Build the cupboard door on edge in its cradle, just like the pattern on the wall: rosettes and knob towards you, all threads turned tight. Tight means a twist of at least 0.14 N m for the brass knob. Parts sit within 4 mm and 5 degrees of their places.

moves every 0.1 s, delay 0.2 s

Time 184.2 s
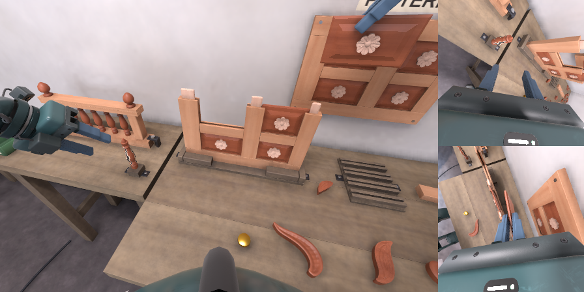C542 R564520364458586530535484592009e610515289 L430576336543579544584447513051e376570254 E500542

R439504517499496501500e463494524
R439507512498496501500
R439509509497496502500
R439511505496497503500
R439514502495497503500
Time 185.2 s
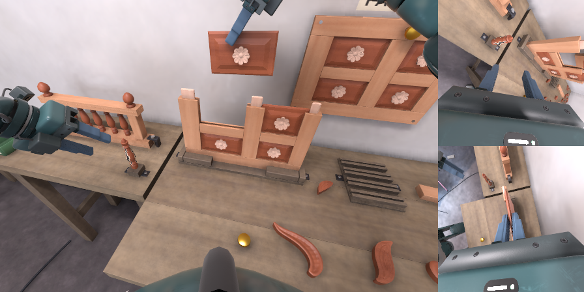C542 R502530370451586513522499597009e571514308 L430576336543579544584447513051e376570254 E500542

R490519498
R499512500
R501504500
hold
hold
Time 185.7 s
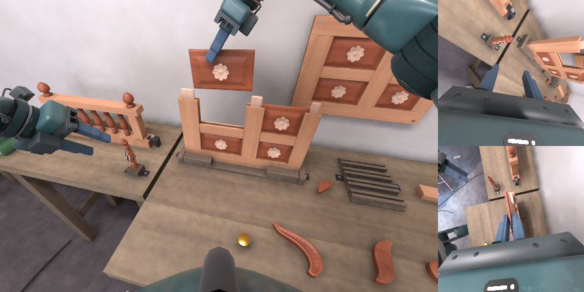C542 R496537369450586509521501598009e568517310 L430576336543579544584447513051e376570254 E500542

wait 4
R501500499
hold
hold
hold
R500498501
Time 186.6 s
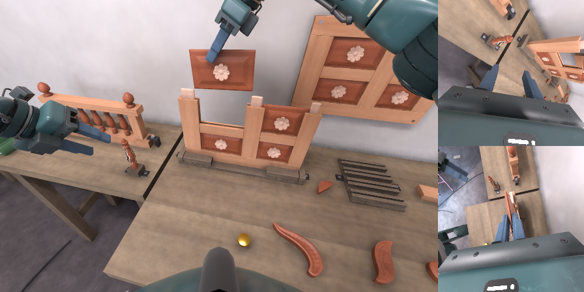C542 R496537369450586510521501598009e569517310 L430576336544579544584447513051e376570254 E500542

R500498501500501499500
R500500500
R500504500
R501507500
R500507500
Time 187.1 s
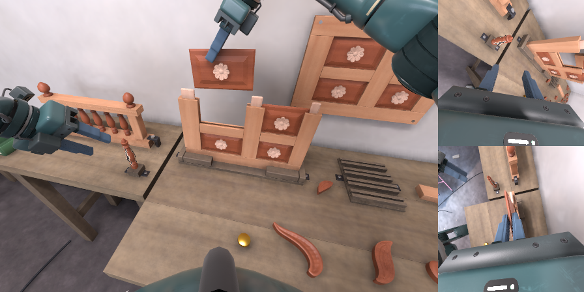C542 R496537369451586510521501598009e568517310 L430576336544579544584447513051e376570254 E500542

R499505500
R497502501
R497502501
R499502500
R501503499500500501500
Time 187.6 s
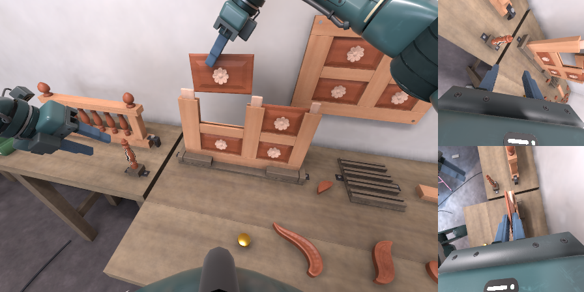C542 R495540369451586510521501598009e568518310 L430576336544579544584447513051e376570254 E500542

R501504500
R502507500500500503500
R504510499501500504500
R504508499501500504500
hold
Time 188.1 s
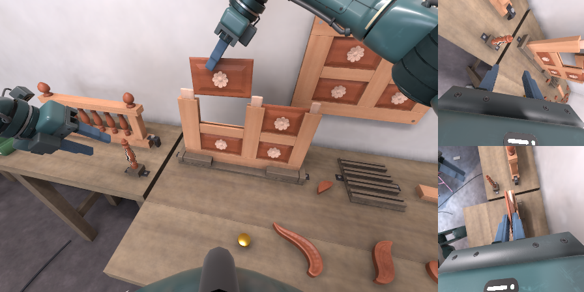C542 R496543369447584510521501598009e573521310 L430576336544579544584447513051e376570254 E500542

hold
hold
hold
R500501500
R500502500
R500504500
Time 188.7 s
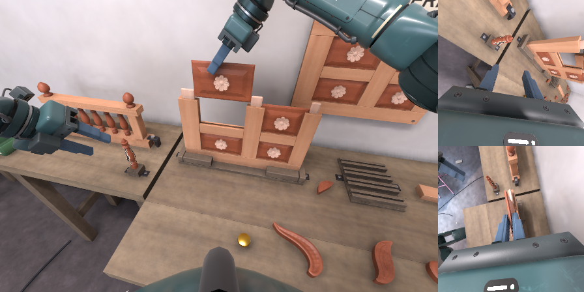C542 R497544369446583511521501598009e574522310 L430576336543579544584447513051e376570254 E500542

R501504500
R501505500
R500505500
R500505500
R500504500
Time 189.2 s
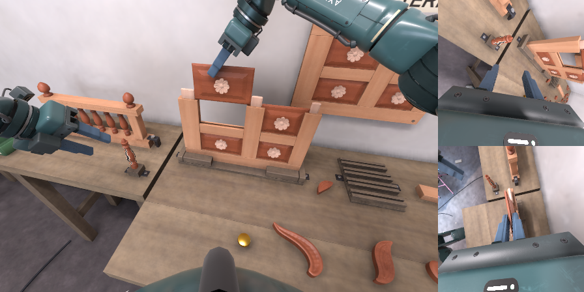C542 R497546369446583511521501598009e575524310 L430576336544579544584447513051e376570254 E500542

hold
R500501500
hold
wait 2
R500505500
R500511500
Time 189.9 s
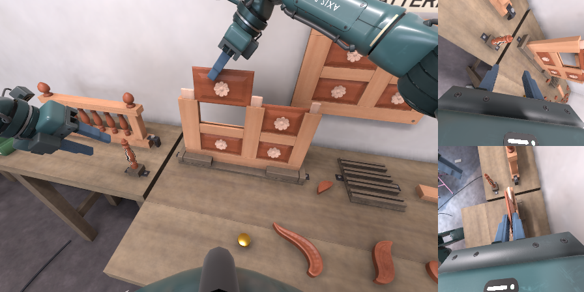C542 R497548369446583511521501598009e575524310 L430576336544579544584447513051e376570254 E500542

R500518500
R500521500
R500523500e507508499
R500523500
R500523499499500501500
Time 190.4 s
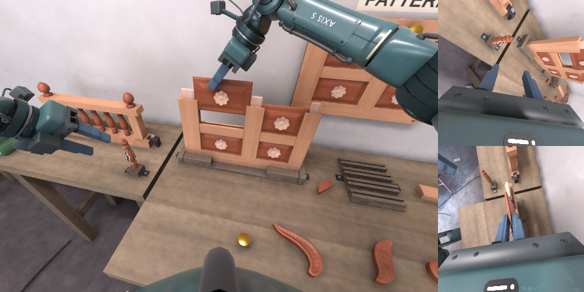C542 R497557369446583511521501598009e577529311 L430577336544579544584447513051e376570254 E500542

R500523500
R501520500
R500514500
R500508499
hold
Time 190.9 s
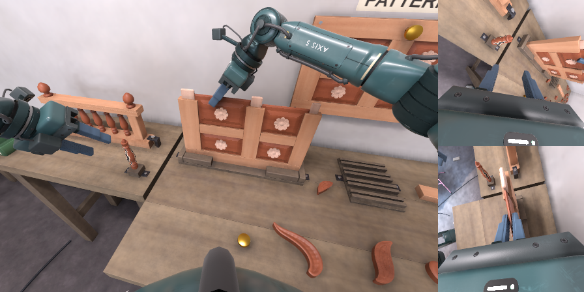C542 R497567369445583510521502598009e579534311 L430577336543579544584447513051e376570253 E500542

hold
hold
R500500500500501500516
hold
hold
hold
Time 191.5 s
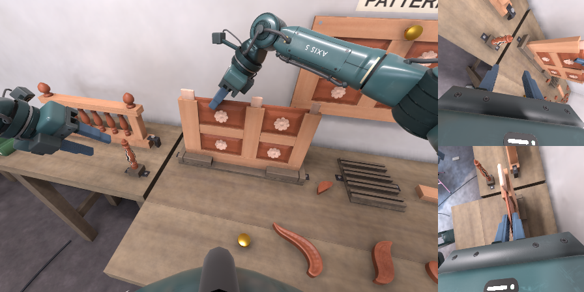C542 R497568369445583510522502598013e580534311 L430577336544579544584447513051e376570254 E500542

hold
hold
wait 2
R505492499
R511484498500500500537
R519476497
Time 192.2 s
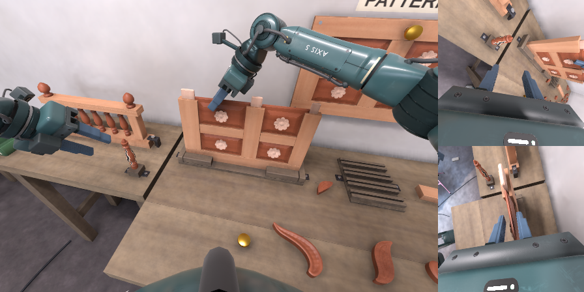C542 R497567369445583510522502598025e580534311 L430577336544579544584447513051e376570253 E500542

R525474495499500499500
R537480492498503499500
R548489489496505498500
R557497487494507498500
R560499486493509497500
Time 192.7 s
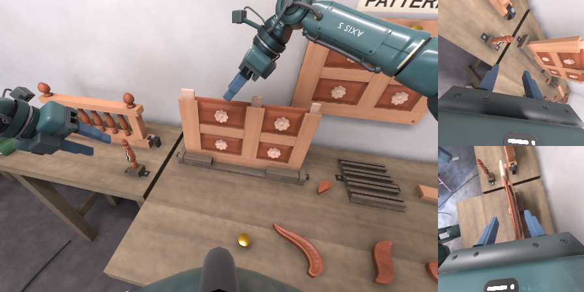C542 R513557366447584511526504596062e592530306 L430577336544579544584447513051e376570254 E500542

R563502486492511496500
R563504486491512496500
R563507486490515495500e532499473
R563508485489517494500e529497472
R562509485489519494500
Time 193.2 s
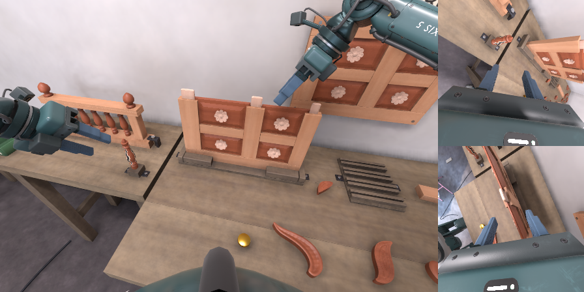C542 R546558358454589509546515587062e611530293 L430577336544579544584447513051e376570253 E500542

R563511485488521493500
R563513486488524492500
R563514486488527491500
R562516486488530490500
R562517486488531489500
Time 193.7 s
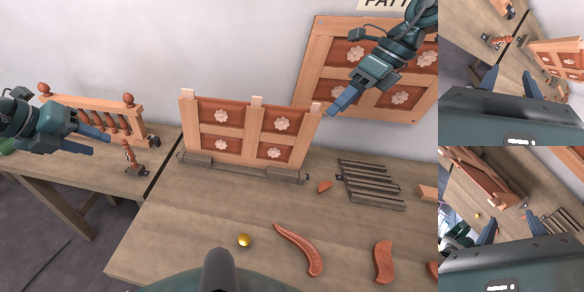C542 R578564351468595505579523557062e623530280 L430576336544579544584447513051e376570254 E500542

R561518486489533488500
R559519486490534487500
R556519487492534487500e508500484
R554520488494534487500
R552519488496535486500
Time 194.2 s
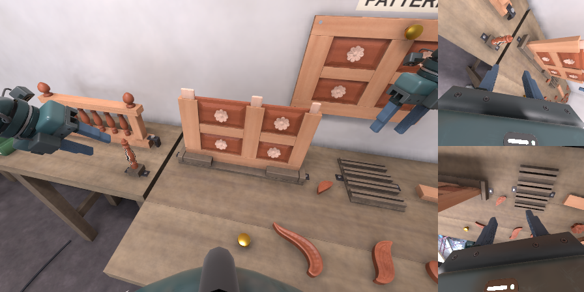C542 R609574344490600500600510499062e628532272 L430576336544579544584447513051e376570254 E500542

R550520488497535486500
R548520489499535486500
R546520489501535485500
R545520489502535485500
R544519490504534485500
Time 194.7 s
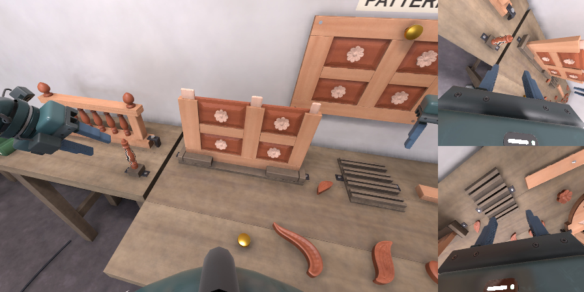C542 R635584338513599495579486440062e631534266 L430577336544579544584447513051e376570254 E500542

R543520490506534484500
R541520491508533484500
R540520491509533484500
R540519491509532483500
R539519490510532483500
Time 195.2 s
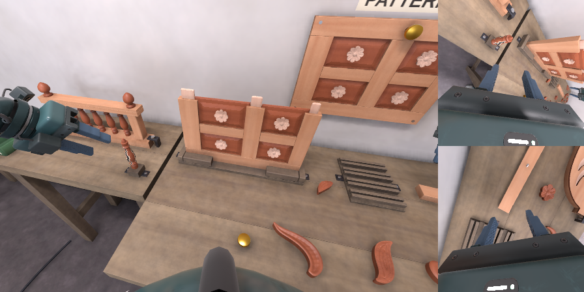C542 R658594333536593491525481405062e632538264 L430577336544579544584447513051e376570254 E500542

R537519490510531483500e496505508
R534521490509528485500e496505511
R530522492507523488500e495505513
R522522493504514493500e495507511
R513519496e497509507
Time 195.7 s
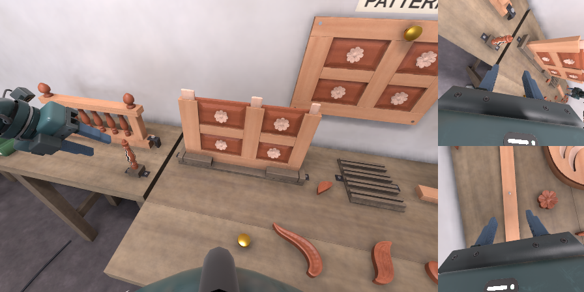C542 R676605329553583482471498404062e630541268 L430577336543579544584447513051e376570254 E500542

R506512498e498504502
Re500503501
hold
hold
R500499500
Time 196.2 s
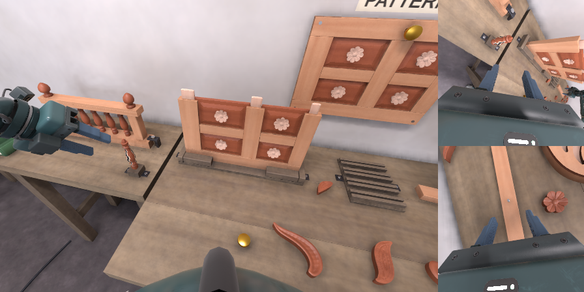C542 R680610328554582480466499406062e630543270 L430576336544579544584447513051e376570254 E500542

hold
hold
R505506498
R510513497501500499500
R514519495
R514520495
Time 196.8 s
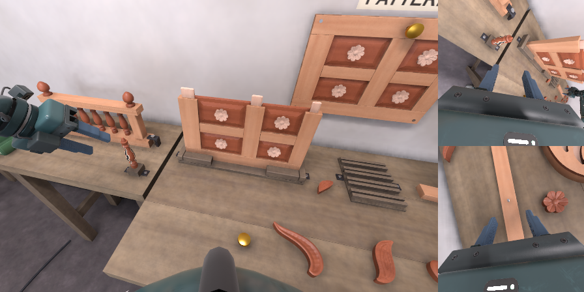C542 R681611327554582480466500406062e629544270 L430576336544579544584447513051e376570254 E500542

R513519495
R510516496
R506509498
hold
hold
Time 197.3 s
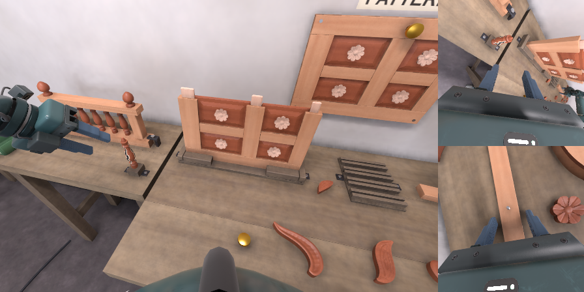C542 R687620325554582481467500406062e628548272 L430576336543579544584447513051e376570254 E500542

R500500500500500500460
R501500500500500500460
R500500500500500500460
R500500500500500500460
R500500500500500500490
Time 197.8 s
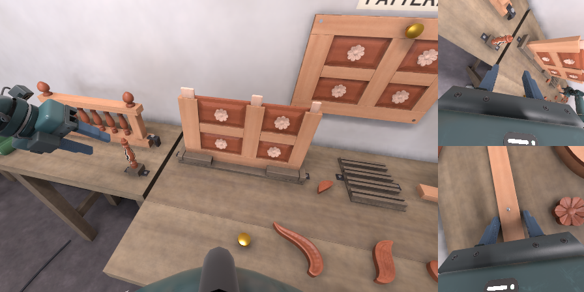C542 R688620325554582481467500406043e628548272 L430576336543579544584447513051e376570254 E500542

R500500500500500500490
R500500500500500500490
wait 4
R500490500 L510495501500505498493
R500480500 L521490501501511495500
R498469499499497501500 L536482502502520491500
R493463499497492503500 L548476502503527488500
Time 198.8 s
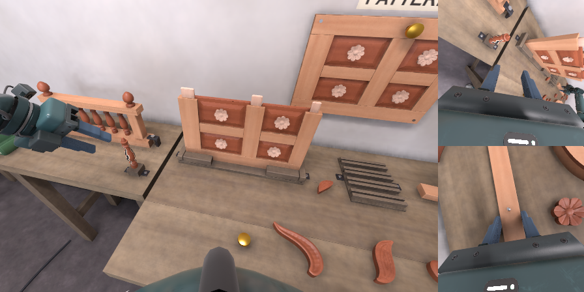C542 R688617325554582481467501406042e629546271 L434574336549577541583444507044e377571257 E500542

R485466497493482507500 L558471503504531485500
R477473496490472510500 L561468502504532483500
R472478494489467512500 L562467501505532481500
R471478493489466513500 L561466501507531480500
R471478493489466513500 L560466502508530478500e554507540
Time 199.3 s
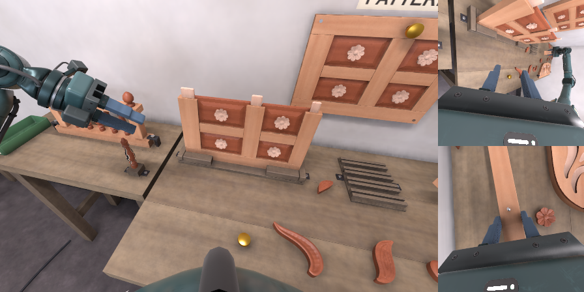C542 R679601323548587490504486401042e634540257 L463559337582557510556426463044e393576280 E500542

R470479494489465512500 L558467502509528477500e557504536
R469479494489465512500 L555471500508525478500e554501530
R468479494490464511500 L549476498507520482500e548498524
R468477494492464510500 L537487496504512489500
R467477495493464510500 L526497494
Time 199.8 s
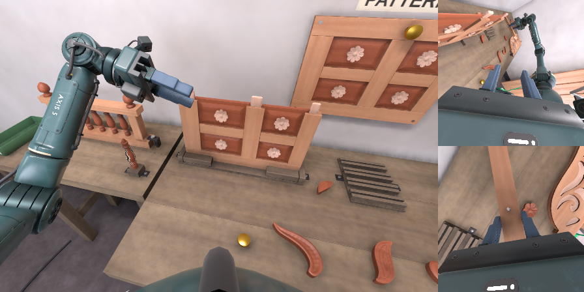C542 R663591319532595498565476427042e637539246 L492544338593524473502422437044e420578298 E500542

R466477495494463509500 L513502496500500499500
R466478496496463508500
R465478496498463508500
R464478497499462508500
R463477498500462508500
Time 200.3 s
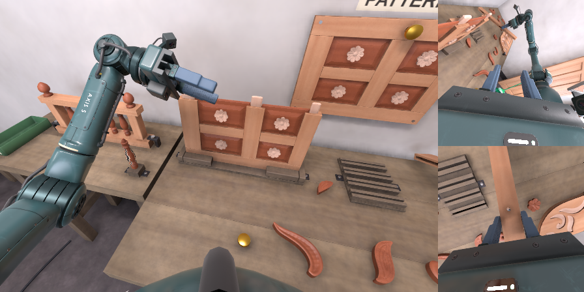C542 R646580317516599505598485486042e637540240 L499543337593521469496423436044e425579299 E500542

R462478498501462507500
R461477499502462506500
R460477500504463505500
R458477501505463505500
R456478501507463504500
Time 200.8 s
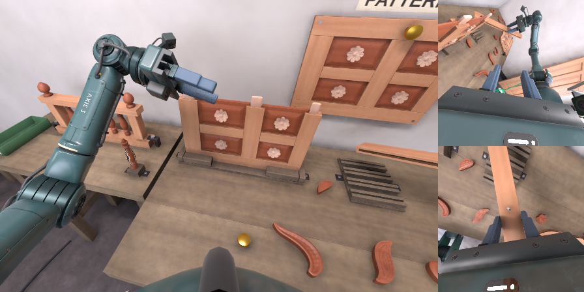C542 R628569316500599512589495546042e637540239 L499543337593521469496423436044e425579299 E500542

R454478502508462504500
R453478503509463504500
R450478505510463503500
R447478508512464502500
R443478510513464502500e497486520 Le500500500
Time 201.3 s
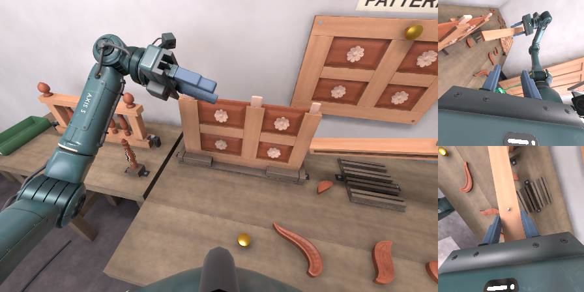C542 R602557317481596519535488593042e637537243 L499543337593521470496423436044e425579299 E500542

R440479512513465502500
R439479514514468501500
R437483516513471501500
R437484518513475501500
R438487520512478501500e482481539
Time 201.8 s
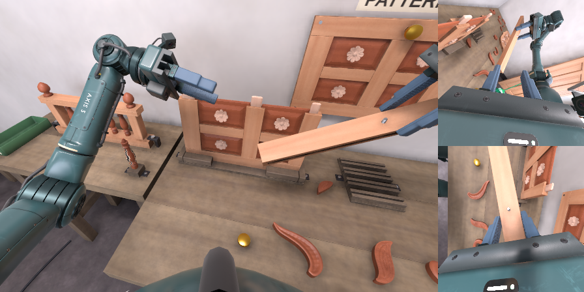C542 R571546323466591525477466591042e633529258 L499543337593521470497423436044e425579299 E500542

R439489523511481501500e478480540
R440491525509485501500e474480541
R443494525507488500500
R448496524506491500500
R461497520505494501500
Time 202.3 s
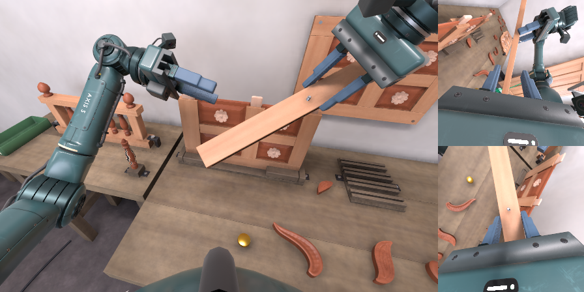C542 R539541334458586528449452572042e621519279 L499544337593521470496423436044e425579299 E500542

R473497514503496501500
R488498508
R496499503
hold
hold
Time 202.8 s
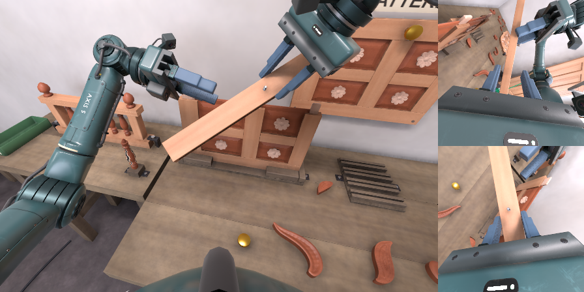C542 R526540340455585529445449566042e613517288 L499544337593521470496423436044e425579299 E500542

hold
L505504498
L511508496499499500500
L517509494
L520507493
L519506493
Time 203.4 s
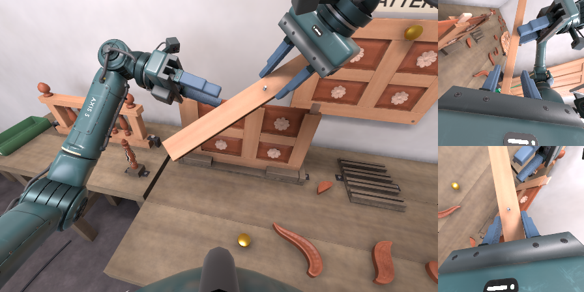C542 R527541340455585529445449566042e613517288 L503546336593521470497422437044e426581298 E500542

L516504495
L509502497
hold
hold
L500499500500500500460
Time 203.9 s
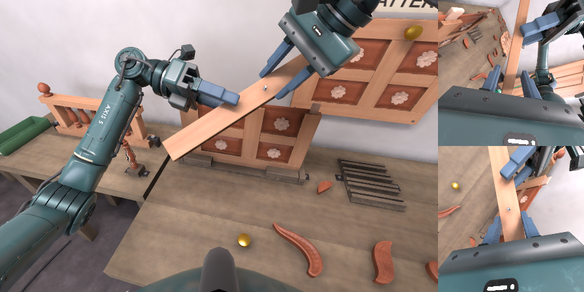C542 R527541340455585529445449566042e613517288 L510548333593521470497422437044e429582298 E500542

L500500500500500500460
L500500500500500500460
hold
hold
hold
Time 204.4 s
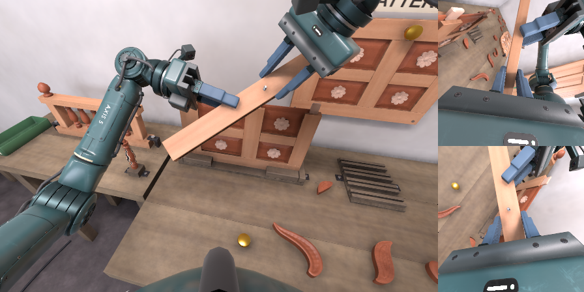C542 R527540340455585529445449566042e613517288 L510548334593521470497422437020e429582298 E500542

hold
hold
R500500500501500500520
hold
hold
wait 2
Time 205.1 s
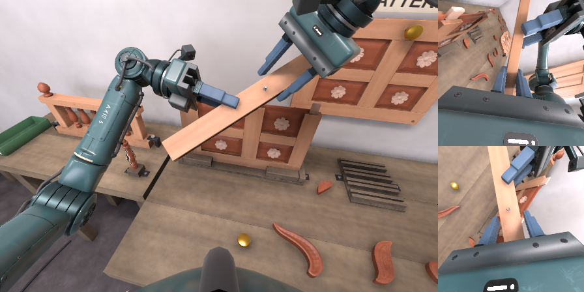C542 R527540340455584529445448565061e613517287 L510548333593521470497422437020e429582298 E500542

hold
R502496498
R506488496
R512478493
R517471490499501500500e506490488
R525475491497507502500e511493483
